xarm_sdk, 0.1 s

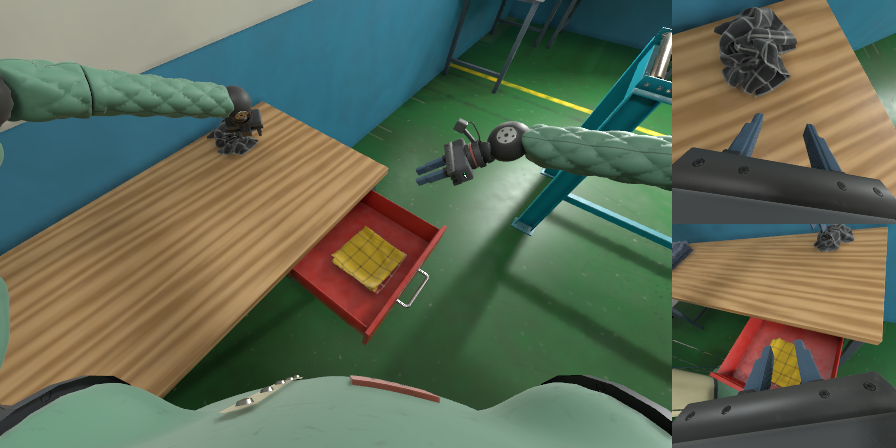R 680 -230 1037, 10 78 -61, 99 -15 -3, 30. L 981 303 944, 48 10 -87, 22 -98 1, 57. Base. Head 0 54. Camera 138 -2 1584, 57 0 -82, 0 -100 0
right.set_servo_cartesian([680.1, -230.4, 1037.1, -177.0, -52.0, 78.8])
right.set_gripper_position(232)
left.set_servo_cartesian([980.6, 303.1, 944.2, 179.1, -29.6, 13.0])
left.set_gripper_position(440)
base.move(0.0, 0.0, 0.0)
head.move(0.0, 54.4)

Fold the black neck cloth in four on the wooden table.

right.set_servo_cartesian([685.1, -227.7, 1043.5, -178.5, -57.1, 82.2])
right.set_gripper_position(236)
left.set_servo_cartesian([1003.5, 347.2, 945.7, 179.6, -31.6, 10.2])
base.move(0.0, -0.1, 0.0)
head.move(0.0, 54.3)
